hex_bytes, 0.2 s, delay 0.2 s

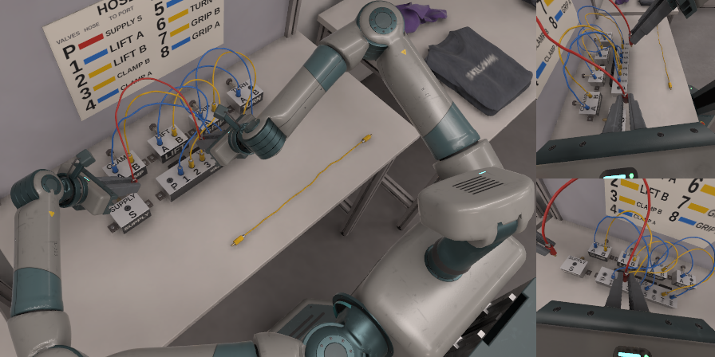R -72 969 667, -51 74 44, 61 -5 79, 13. L -237 982 541, 46 73 50, 78 -7 -63, 13. Base. Camera 2038, 8 86 50, 100 -9 0

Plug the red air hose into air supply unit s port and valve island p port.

72F71C9C37F880B80FFFF6BA77E8EB7FC81080AFFF800800800
